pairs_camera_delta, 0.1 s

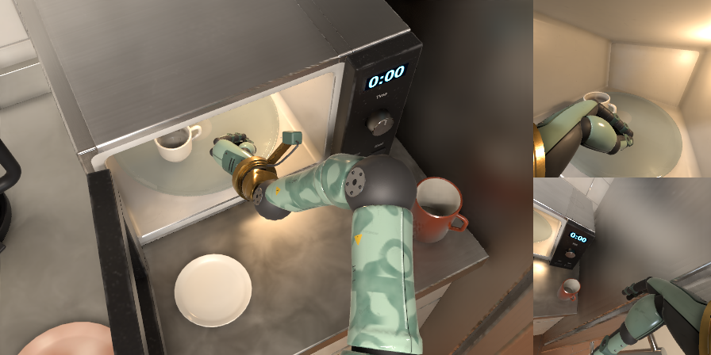R 335 18 566, 0 55 84, 31 -79 52, 81, tips 13 -10 103, 18 89 104, 3 90 105. L -39 -60 954, 23 -31 92, 95 25 -16, 0, tips 12 -35 104, 18 -42 105, 4 -41 105. Camera 823, 0 -55 -84

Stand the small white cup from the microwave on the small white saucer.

R: position x=-1 y=+1 z=-1 | L: position x=-29 y=+17 z=-27 rotation rx=+0.9 ry=-0.1 rz=-1.2 thumb thumb_x=+0 thumb_y=+1 thumb_z=-1 index index_x=+0 index_y=-2 index_z=+0 middle middle_x=+0 middle_y=-3 middle_z=+0
